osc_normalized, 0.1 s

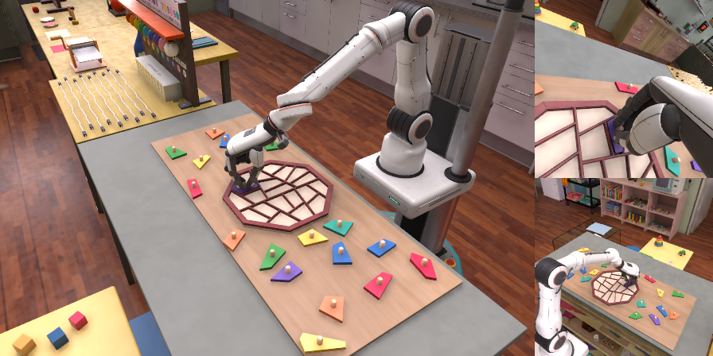R 656 -81 48, 3 -2 -100, 77 -64 3, 4, tips 21 51 177, 34 77 179, 9 76 178, -14 59 86, -30 57 78. Base. Camera 1097 796 797, -41 -69 -60, -85 52 -1

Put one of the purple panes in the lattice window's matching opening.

[0.000, 0.003, 0.005, 0.000, 0.000, 0.000, 0.87, 0.000, -0.007, 0.000, -0.003, 0.006, 0.001, 0.000, 0.009, 0.000, 0.000, 0.000, 0.000, 0.000, 0.000, 0.000, 0.000, 0.000, 0.000]
